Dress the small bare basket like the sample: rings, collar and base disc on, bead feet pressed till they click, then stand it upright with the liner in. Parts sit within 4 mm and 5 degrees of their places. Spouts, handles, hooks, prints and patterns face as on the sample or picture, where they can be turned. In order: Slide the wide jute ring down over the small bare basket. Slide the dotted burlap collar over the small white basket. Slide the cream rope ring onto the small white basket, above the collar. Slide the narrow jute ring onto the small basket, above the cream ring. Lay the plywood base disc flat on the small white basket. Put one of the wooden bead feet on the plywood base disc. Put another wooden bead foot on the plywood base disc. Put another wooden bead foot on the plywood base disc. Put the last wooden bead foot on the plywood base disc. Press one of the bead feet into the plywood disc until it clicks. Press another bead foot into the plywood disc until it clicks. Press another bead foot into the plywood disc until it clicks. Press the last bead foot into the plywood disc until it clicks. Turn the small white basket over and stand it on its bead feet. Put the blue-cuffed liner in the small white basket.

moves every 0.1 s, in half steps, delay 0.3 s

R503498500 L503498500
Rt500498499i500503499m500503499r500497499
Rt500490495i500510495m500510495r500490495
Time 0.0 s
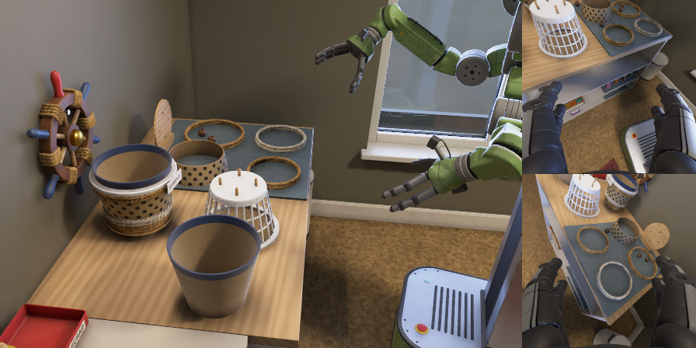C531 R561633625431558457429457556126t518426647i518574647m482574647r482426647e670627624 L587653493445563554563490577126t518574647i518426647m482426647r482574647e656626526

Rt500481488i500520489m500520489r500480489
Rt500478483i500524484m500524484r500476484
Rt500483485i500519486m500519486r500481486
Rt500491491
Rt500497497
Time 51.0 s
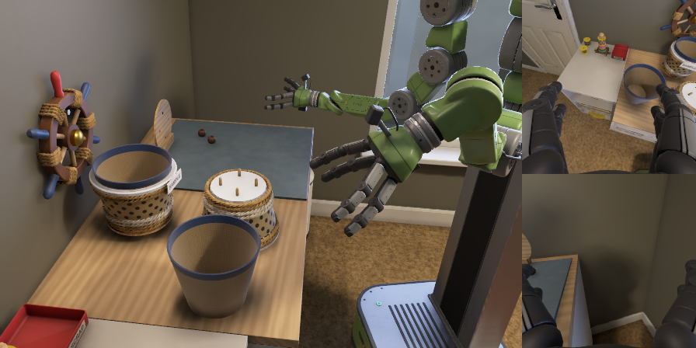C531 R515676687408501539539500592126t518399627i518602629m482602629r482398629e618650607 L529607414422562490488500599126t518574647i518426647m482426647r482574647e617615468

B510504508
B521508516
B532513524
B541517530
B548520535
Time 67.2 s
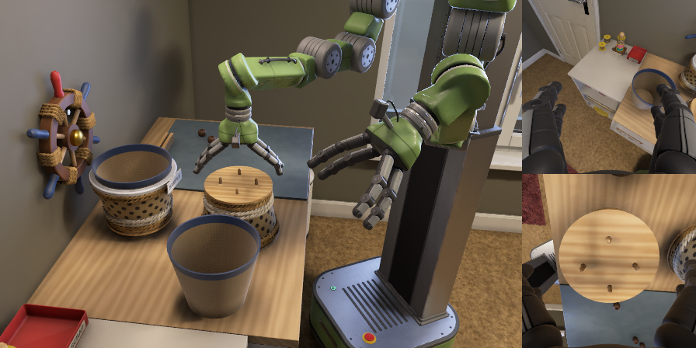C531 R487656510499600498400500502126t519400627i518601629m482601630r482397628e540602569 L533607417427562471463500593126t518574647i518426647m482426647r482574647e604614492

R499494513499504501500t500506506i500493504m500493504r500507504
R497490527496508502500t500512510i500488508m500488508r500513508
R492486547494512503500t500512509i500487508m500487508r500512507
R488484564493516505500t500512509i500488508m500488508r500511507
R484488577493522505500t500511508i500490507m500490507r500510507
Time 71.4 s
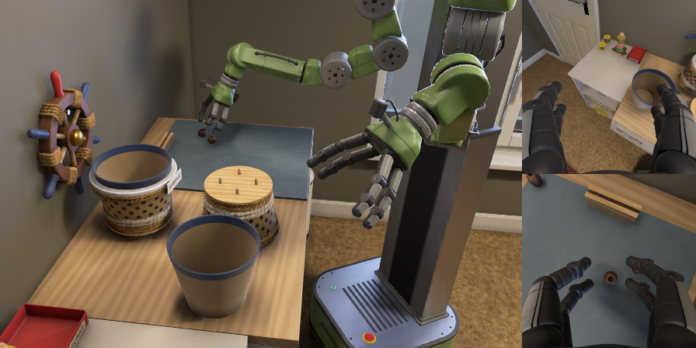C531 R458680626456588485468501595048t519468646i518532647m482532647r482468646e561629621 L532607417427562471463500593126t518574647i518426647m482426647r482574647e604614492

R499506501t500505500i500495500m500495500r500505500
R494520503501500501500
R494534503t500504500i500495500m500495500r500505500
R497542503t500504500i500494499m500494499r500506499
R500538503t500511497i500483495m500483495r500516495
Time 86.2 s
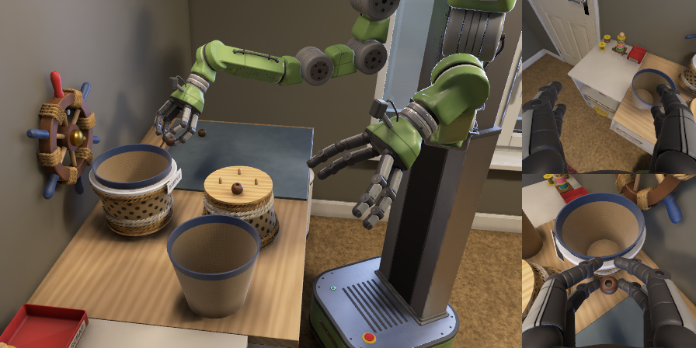C531 R440649543454568442422500562014t519485645i518515645m482519646r482479646e541620603 L533607417427562471463500593126t518574647i518426647m482426647r482574647e604614492

R576498426500480500500
R577498427499480499500
R576498428499480499500
R568500434499482499500
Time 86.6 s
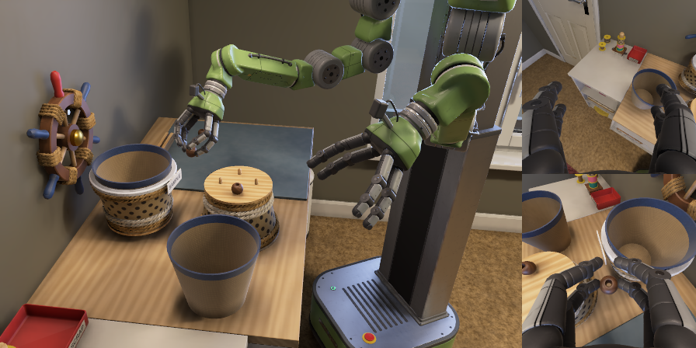C531 R457649526463568437414499550014t519485645i518515645m482519646r482479646e548621600 L532607417427562471463500593126t518574647i518426647m482426647r482574647e604614492

R550498451497486500500
R534498469499490501500
R518498486
hold
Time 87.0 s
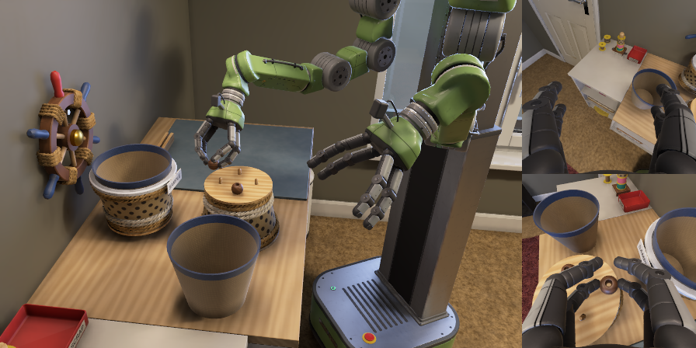C531 R472649511471568432408500539014t519485645i518515645m482519646r482479646e552622597 L533607417427562471463500593126t518574647i518426647m482426647r482574647e604614492

hold
hold
hold
hold
R502498504
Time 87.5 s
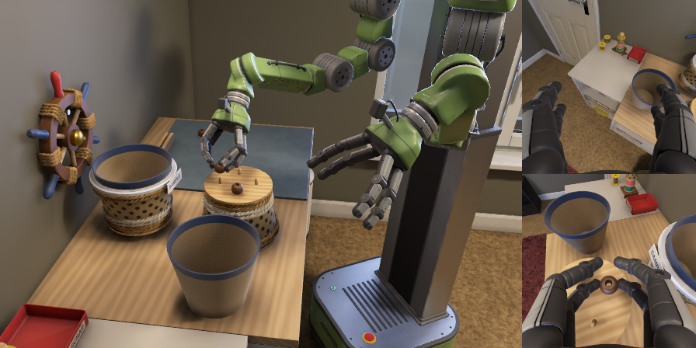C531 R475648508473567431407500536014t519485645i518515645m482519646r482479646e554622596 L532607417427562471463500593126t518574647i518426647m482426647r482574647e604614492

hold
R502498504
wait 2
R501508501
R500518500
R500522500
R501518501
R503516503
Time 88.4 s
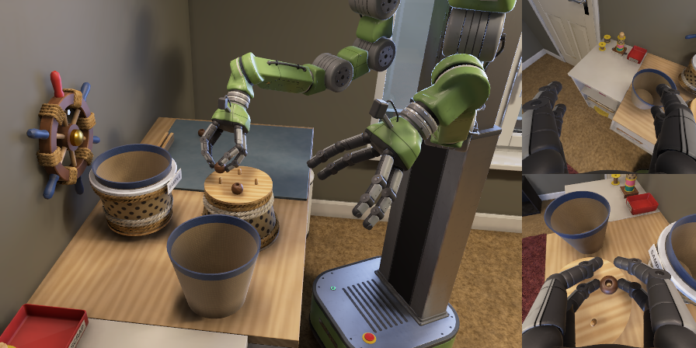C531 R475649508473567431407500536014t519485645i518515645m482519646r482479646e554622596 L533607417427562471463500593126t518574647i518426647m482426647r482574647e604614492

R502516504
R500510503
hold
hold
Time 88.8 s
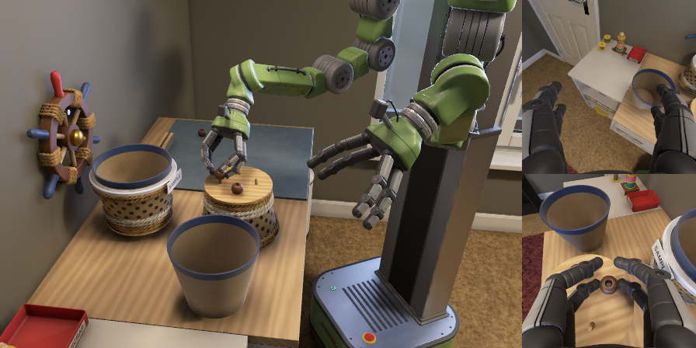C531 R475653508473567431407500536014t519485645i518515645m482519646r482479646e554624596 L532607417427562471463500593126t518574647i518426647m482426647r482574647e604614492

hold
hold
R503496503t500497501i500504501m500498499r500503499
R503498503t500490501i500511501m500506500r500495500
Rt500485501i500516501m500512500r500490500
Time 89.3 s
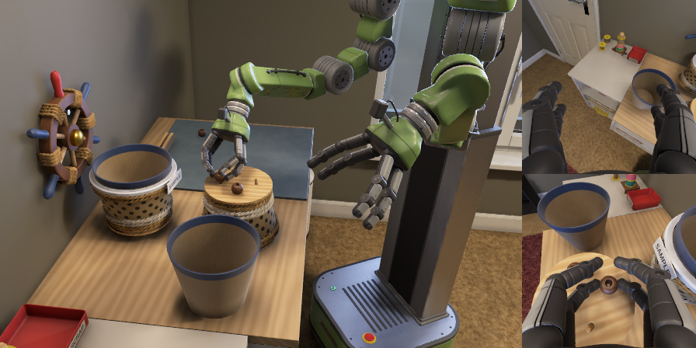C531 R475655508473567431407500536014t519485645i518515645m482519646r482479646e554624596 L533607417427562471463500593126t518574647i518426647m482426647r482574647e604614492

Rt500487501i500514501m500512500r500489500
R500494503t500493500m500508500r500493500
R500480506m500503500
R499468513499502499500i500501500
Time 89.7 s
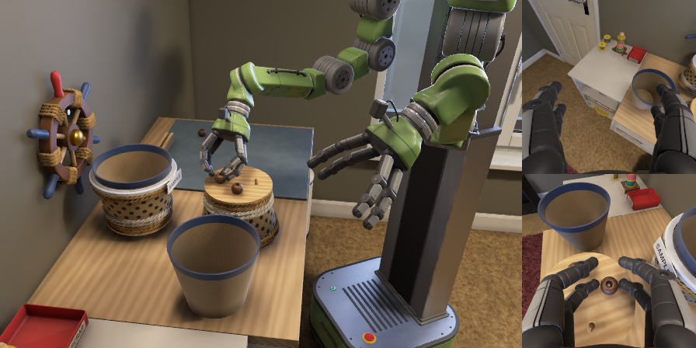C531 R475655508473567431407500536033t519475646i518524646m482524646r482475646e554624596 L533607417427562471463500593126t518574647i518426647m482426647r482574647e604614492

R495468541500508497500
R488478573501514499500
R483500596501520499500
R484520604501522499500
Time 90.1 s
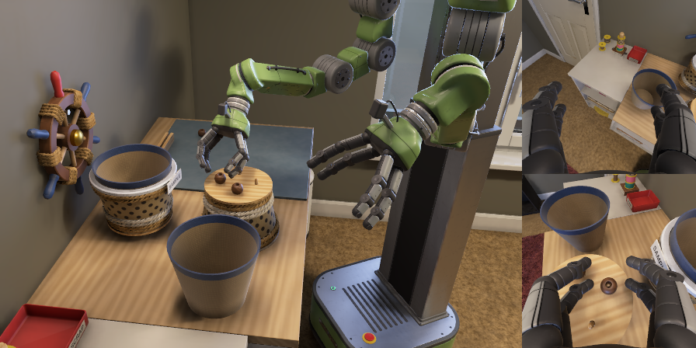C531 R475652509473567431407500536048t519468646i518532647m482532646r482468646e554623596 L532607417427562471463500593126t518574647i518426647m482426647r482574647e604614492

R481524607501522499500
R481520607503520497500
R481514607503520497500
R481508607501522499500e522512526 Le499498499
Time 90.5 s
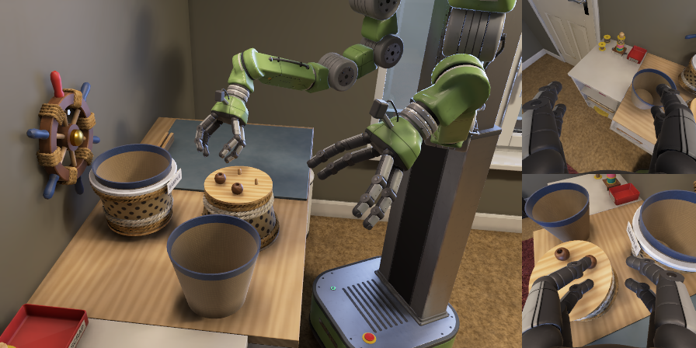C531 R471651527465568436412501548048t519468646i518532647m482532646r482468646e559624604 L533607417427562471463500593126t518574647i518426647m482426647r482574647e604614492

R480504609503522500500
R483502608504522498500
R483500608503522497500
R481500607501522499500
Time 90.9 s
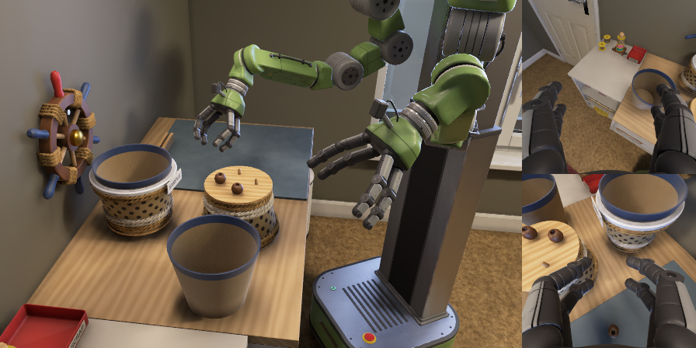C531 R467654550457569442421502561048t519468646i518532647m482532646r482468646e565627610 L532607417427562471463500593126t518574647i518426647m482426647r482574647e604614492

R480498609501522499500
R483500608503522497500
R481500607504522498500
R481502607504522498500
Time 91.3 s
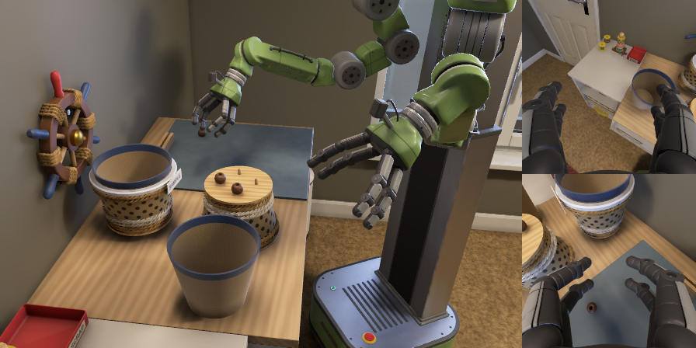C531 R462655572450571450431502573048t519468646i518532647m482532646r482468646e568627614 L533607417427562471463500593126t518574647i518426647m482426647r482574647e604614492

R481510607503522497500
R481520604501522499500
R482532603503522500500
R482542600504524498500
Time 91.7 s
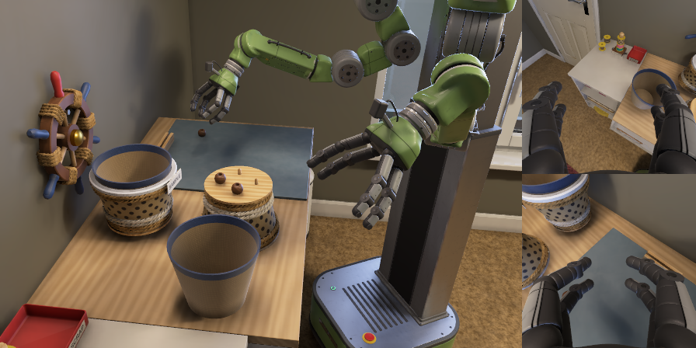C531 R457655595444572460443502582048t519468646i518532647m482532646r482468646e568626617 L532607417427562471463500593126t518574647i518426647m482426647r482574647e604614492

R485552594503524497500
R486560587503522497500
R487566580503522500500
R488564573503520500500
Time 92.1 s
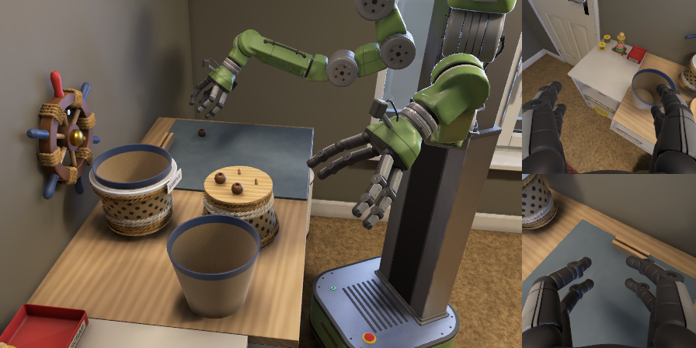C531 R453661617439574470457501590048t519468646i518532647m482532646r482468646e565628620 L532607417427562471463500593126t518574647i518426647m482426647r482574647e604614492

R491552554503516500500
R495534536503510500500
R498516517
R502504504500502500500
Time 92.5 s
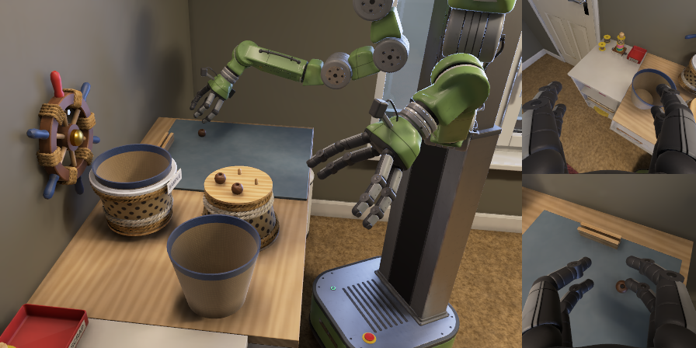C531 R449675635437575480471501596048t519468646i518532647m482532646r482468646e562631623 L532607417427562471463500593126t518574647i518426647m482426647r482574647e604614492

hold
hold
hold
hold
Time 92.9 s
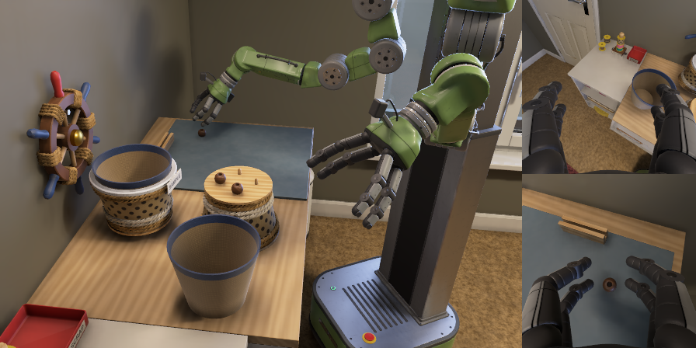C531 R448679640436575484476500597048t519468646i518532647m482532646r482468646e561632624 L532607417427562471463500593126t518574647i518426647m482426647r482574647e604614492

hold
R501500499
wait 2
R501498501
hold
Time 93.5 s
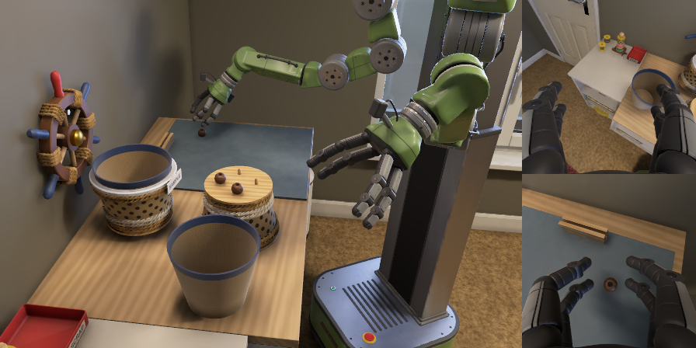C531 R448679639436575484476500597048t519468646i518532647m482532646r482468646e561632624 L532607417427562471463500593126t518574647i518426647m482426647r482574647e604614492

R500506503t500505500i500495500m500495500r500505500
R499520504501500501500
R499534504i500495500m500495500r500505500
R500542503t500504499i500494499m500494499r500506499
R501540501t500511497i500484495m500484495r500516495
R503530503t500503499i500496499m500496499r500504499
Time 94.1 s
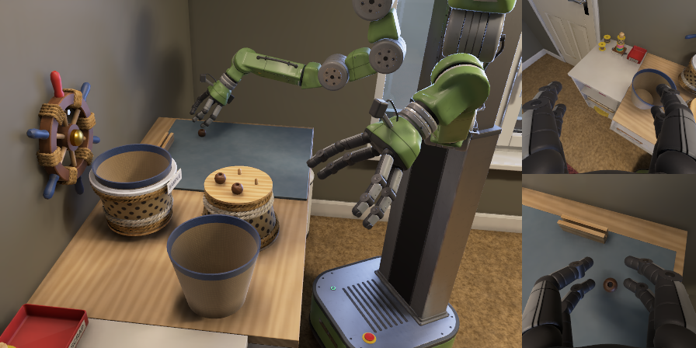C531 R448681639436575484476500597041t519472646i518529647m482529646r482471646e561633624 L532607417427562471463500593126t518574647i518426647m482426647r482574647e604614492

R501516501t500497502i500505502m500505502r500495502
R503508500t500494502m500509503r500491503
Ri500505501
R501498501r500498500
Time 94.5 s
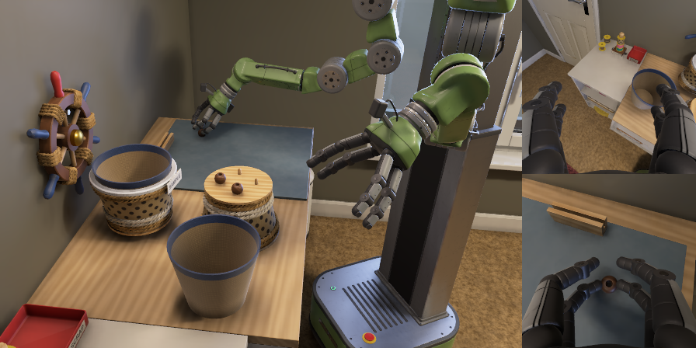C531 R448689640436575484476500597022t519480644i518517644m482518644r482482644e561635624 L532607417427562471463500593126t518574647i518426647m482426647r482574647e604614492

hold
hold
R501500501t500503500i500498500m500497500r500503500
Rt500508500i500492500m500491500r500508500
R501502501t500501500i500498500m500498500r500502500
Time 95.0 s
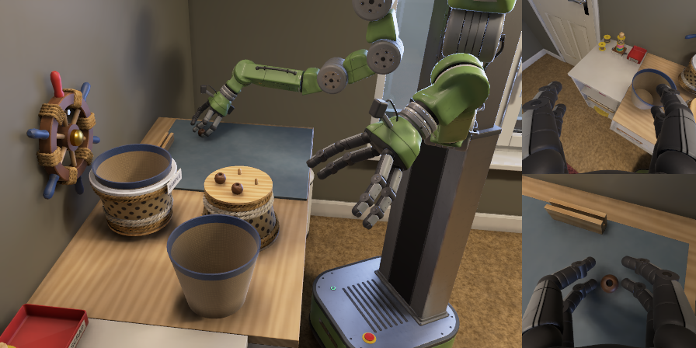C531 R448691640436575484476500597036t519474646i518526646m482526647r482474646e561635624 L532607417427562471463500593126t518574647i518426647m482426647r482574647e604614492

R501502501t500503499i500494499m500494499r500506499
Rt500504500i500497500m500496500r500504500
R501498501t500504500i500496500m500495500
Rt500504501i500496501m500501500r500499500
